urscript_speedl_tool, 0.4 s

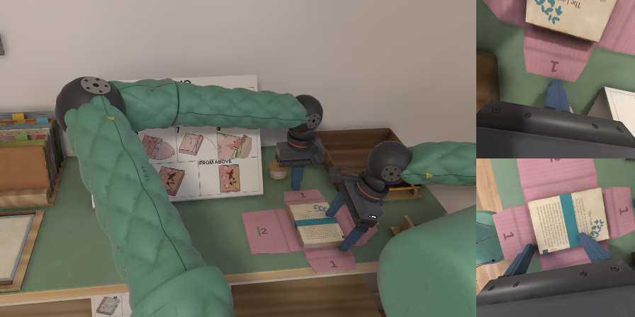R 245 711 814, -36 93 8, -15 -15 98, 90. L 169 721 995, 0 100 0, -99 0 -16, 0. Camera 733, 1 54 84, 100 -3 0

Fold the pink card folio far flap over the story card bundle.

speedl(in_tool([0.000, 0.000, 0.000, 0.00, 0.00, 0.00]), a=5) # right
rq_move(46) # right
speedl(in_tool([0.010, -0.002, -0.010, 0.00, 0.00, 0.00]), a=5) # left
rq_move(255) # left
